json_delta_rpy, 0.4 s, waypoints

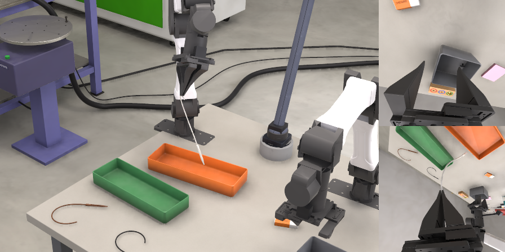R 291 -150 290, 51 17 -85, -71 65 -29, 2. L 397 294 114, 3 -1 -100, 0 100 -1, 75. Camera 1510 680 1055, -72 -48 -51, -56 83 1

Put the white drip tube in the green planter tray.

{"right": {"position": {"x": 74.8, "y": -5.8, "z": -3.2}, "rotation": {"roll": 1.4, "pitch": 0.9, "yaw": -7.9}, "grip": 0.02}}
